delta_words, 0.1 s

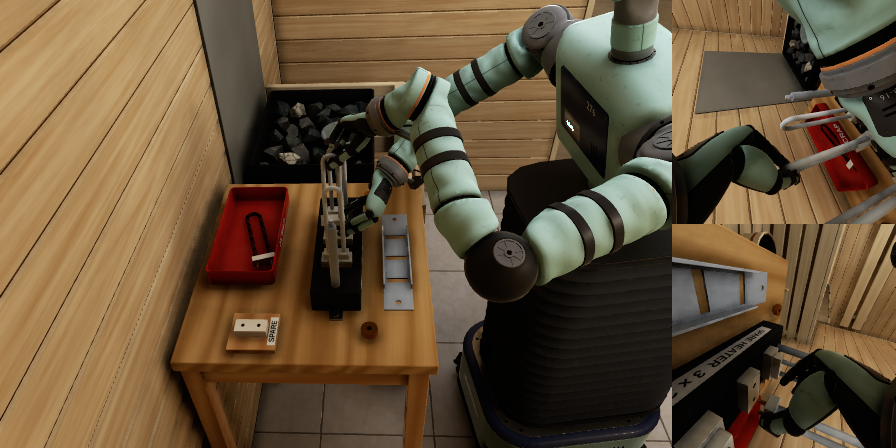R -19 692 785, -82 58 5, -6 0 -100, 26, tips 12 13 104, 12 65 105, 6 37 62. L -37 555 789, -63 71 -32, 45 -1 -89, 0, tips 13 -33 105, 15 -40 104, 6 -37 53. Base. Camera 791, -3 66 75, 100 5 0

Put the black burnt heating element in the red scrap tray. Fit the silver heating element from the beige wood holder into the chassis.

R left 2 up 1 away 1 close 5t500504500i500495500m500500500 L right 0 tipaway 0t504484494i502510496m500500500 B500500500
